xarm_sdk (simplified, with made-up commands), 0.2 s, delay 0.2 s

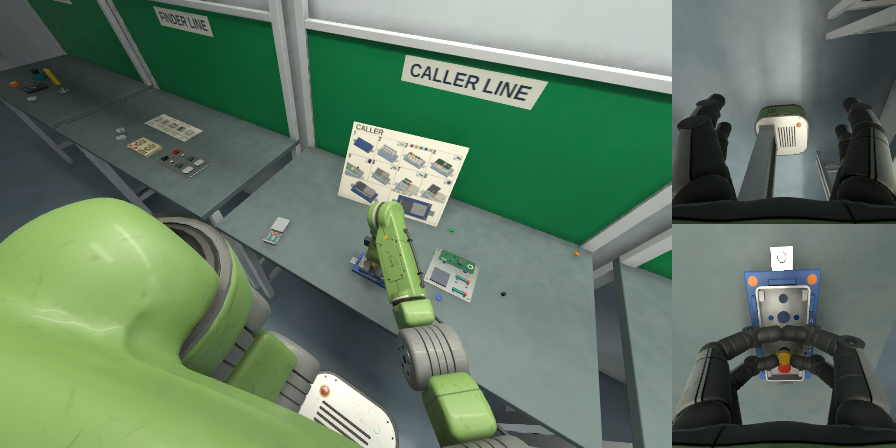R 493 123 31, 0 -6 -100, -100 1 -1, 0, tips 18 -8 130, 18 5 130, -18 14 131, -18 -14 131. L 62 597 96, 0 0 -100, 99 -11 0, 126, tips 18 74 147, 18 -74 147, -18 -74 147, -18 74 147. Base. Camera 97 42 742, 53 32 -78, 52 -85 0
right.set_servo_cartesian([493.2, 122.9, 31.3, -179.7, -3.2, -90.4])
right.set_gripper_position(0)
right.move_thumb(18.4, -8.1, 129.9)
right.move_index(18.4, 4.9, 130.3)
right.move_middle(-18.4, 13.8, 131.0)
right.move_ring(-18.4, -14.0, 131.2)
left.set_servo_cartesian([61.5, 596.9, 95.6, -179.9, 0.2, 83.9])
left.set_gripper_position(850)
left.move_thumb(18.4, 74.0, 146.6)
left.move_index(18.4, -74.1, 146.5)
left.move_middle(-18.4, -74.1, 146.5)
left.move_ring(-18.4, 74.1, 146.5)
base.move(0.0, 0.0, 0.0)

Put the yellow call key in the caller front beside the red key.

right.set_servo_cartesian([493.1, 122.8, 26.1, -179.7, -3.3, -90.4])
right.move_thumb(18.4, -7.6, 129.9)
right.move_index(18.4, 2.2, 128.8)
right.move_middle(-18.4, 9.0, 128.5)
right.move_ring(-18.4, -9.9, 129.3)
left.set_servo_cartesian([61.5, 596.8, 95.6, -180.0, 0.1, 83.9])
